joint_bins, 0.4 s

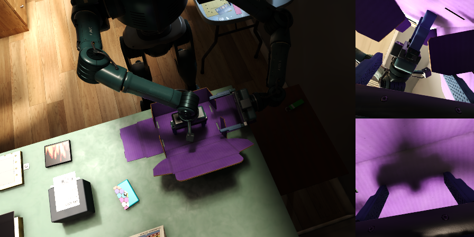R joints 104 4 -119 73 -67 69 -119, 506 4 318, 0 0 -100, -1 -100 0, 99. L joints 61 46 -70 77 -22 63 -81, 517 108 400, -3 -100 -9, 97 0 -23, 110. Torso joints 439. Base. Camera 854 -88 1259, -39 6 -92, 28 96 -6

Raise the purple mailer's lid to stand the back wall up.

128 128 128 128 128 128 128 231 131 148 120 166 103 109 130 255 128 128 128 128
